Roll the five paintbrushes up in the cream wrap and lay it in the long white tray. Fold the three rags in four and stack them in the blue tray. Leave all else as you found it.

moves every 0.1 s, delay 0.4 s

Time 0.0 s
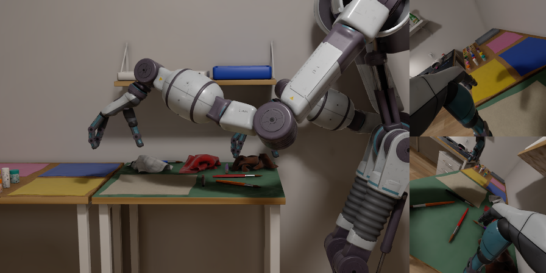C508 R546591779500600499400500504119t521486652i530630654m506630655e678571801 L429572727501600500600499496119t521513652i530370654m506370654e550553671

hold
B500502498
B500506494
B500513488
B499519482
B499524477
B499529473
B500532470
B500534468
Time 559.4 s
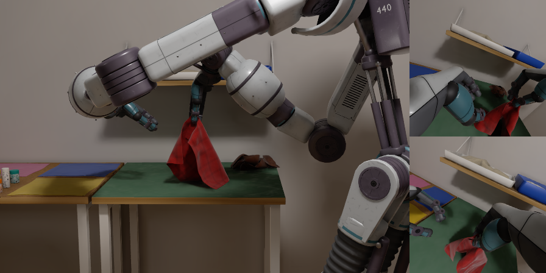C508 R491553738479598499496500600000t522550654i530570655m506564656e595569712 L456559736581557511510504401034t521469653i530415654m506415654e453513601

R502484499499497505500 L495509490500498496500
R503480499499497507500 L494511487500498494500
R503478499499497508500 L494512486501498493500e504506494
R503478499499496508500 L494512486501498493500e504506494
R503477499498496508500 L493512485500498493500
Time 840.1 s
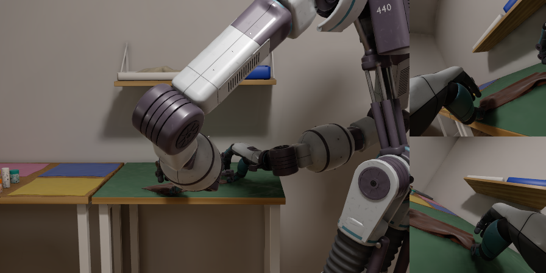C508 R519600740452570553465429561032t521532653i530584655m506584654e656558748 L472601703465570562548570447032t522468653i530416654m506415655e480533553

R514479501490498495500e513484515 L505477498489505494500
R508483502493498497500 L504480501490509497500
R506488503495499498500 L503484503491511498500
R505487506495499499500 L502482506492511499500
R506488507495498499500 L503484508491511499500
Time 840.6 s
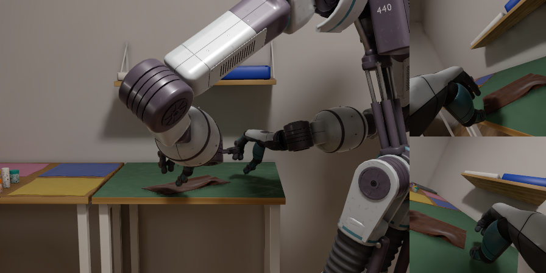C508 R532590737458582539458445572044t521526653i530590655m506590654e667551754 L476591695475583550553555436040t521472653i530412654m506412655e473519547

R506488508496498499500 L504484510491512499500
R504490510496499499500 L503485512491512498500
R504490511495499499500 L502486514491511498500
R503491512495499499500 L502487516491511498500e482483523
R503492514495499499500 L503489519491511499500e481484526
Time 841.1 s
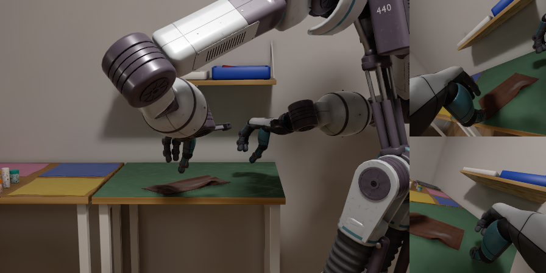C508 R536582739460587528454454576044t521526653i530590655m506590654e672544759 L478582697485591538541541418040t521472653i530412654m506411655e465507549

R503494514495498499500 L502490522492511499500
R503495516496498499500 L503492524491511498500
R502495516496498499500e506480513 L502493526491511498500
R501497516496499499500 L502495526492510498500
R501498514496499499500 L501497522494508499500
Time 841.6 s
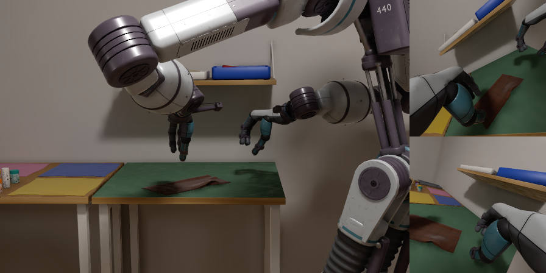C508 R538577745461590519451462579044t521526653i530590655m506590654e676536765 L480575704494597524522525406040t521472653i530412654m506411655e457498559

R500499509497499499500 L500497517496506499500
R500499505 L500498509498503500500
L500500502499501500500
L501500499
hold
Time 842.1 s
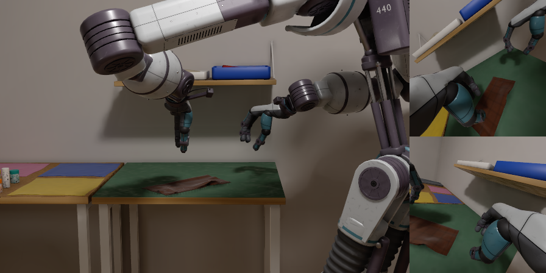C508 R539575752462592511448469580044t521526653i530590655m506590654e680526770 L482572717499599510504510401040t521472653i530412654m506411655e449493578

Lt500502500i500499500m500499500
L500502502500502500500t500505500i500495500m500495500
L500503505499505500500t500509500i500492500m500492500
L500505507499509500500t500511500i500489500m500489500
R500500500 L499507509499511500500t500512500i500489500m500489500e495490516
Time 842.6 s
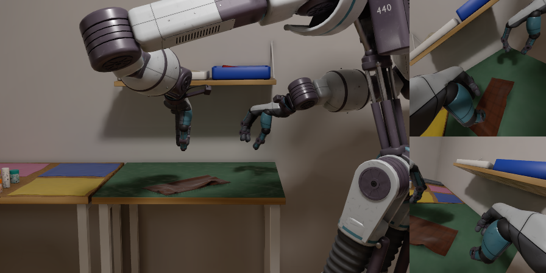C508 R539575754463592510448470580044t521526653i530590655m506590654e681525771 L482571719500600508501508400040t521472653i530412654m506411655e448492582

L500510509498512500500t500512500i500489500m500489500
L500510510498513501500t500511500i500490500m500490500
L500511509498514501500i500493500m500493500
L500511510498514500500
L499511510498513500500
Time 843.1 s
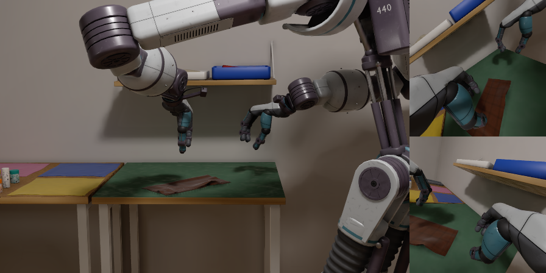C508 R539575754463592510448470580044t521526653i530590655m506590654e681525771 L482574722501600507489507401063t521483653i530400654m506400655e446490587

L500513510498513501500
L500513509498513501500
L501514508498513500500
L501514508499514500500
L500515509500514501500
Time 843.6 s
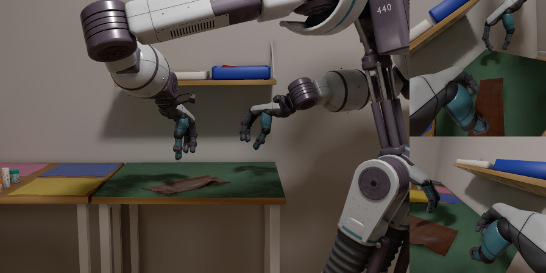C508 R539575754463592510448470580044t521526653i530590655m506590654e681525771 L483580727501600503464503407083t521494653i530390654m506390655e444487598

L501517508500513501500e503511519
L502518508500513500500e504512519
L502518508500513500500
L502517507500512500500
L501515504499510500500
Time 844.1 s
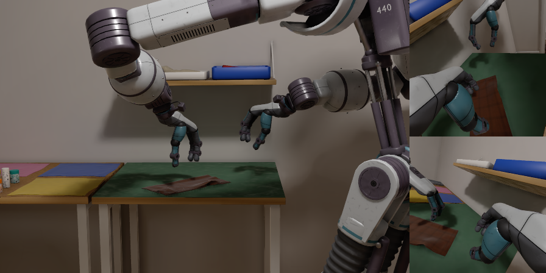C508 R539575754463592510448470580044t521526653i530590655m506590654e681525771 L483587732500600500441500419083t521494653i530390654m506390655e445491609

L500510504500507501500
hold
L501502500
L500500500500500500500
hold
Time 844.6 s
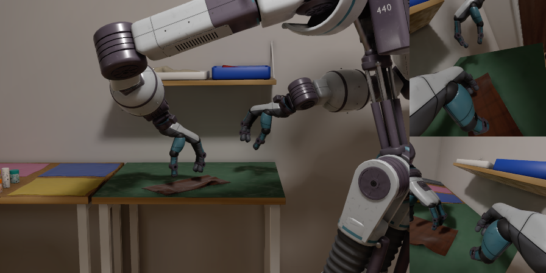C508 R539575754463592510448470580044t521526653i530590655m506590654e681525771 L484597735501600500424500435083t521494653i530390654m506390655e448499618

hold
L499503500
L499506500
L500508500
L500508500
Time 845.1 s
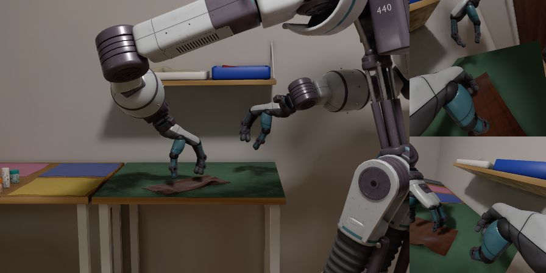C508 R539575754463592510448470580044t521526653i530590655m506590654e681525771 L484598736500600500422500437083t521494653i530390654m506390655e449500619

L500508500
L500507500
L500504500
hold
hold
